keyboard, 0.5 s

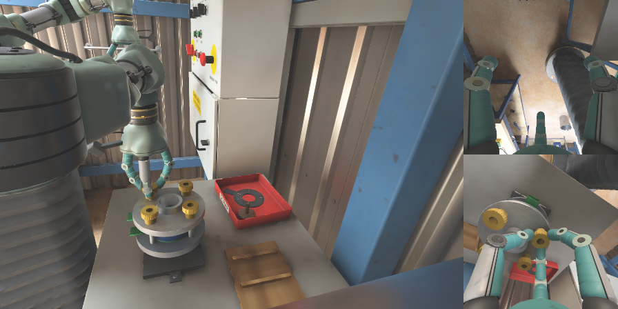R -163 302 449, 0 100 0, -22 0 97, 25, tips 0 -21 145, 17 10 145, -18 10 146. L -372 133 953, 0 100 0, 71 0 -71, 142, tips 0 82 147, 71 -41 147, -71 -41 147. Base. Camera 462, 2 43 90, 100 -5 0

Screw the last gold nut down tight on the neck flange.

R> e3 x15 thumb 0 -6 4 index 8 4 5 middle -8 5 6
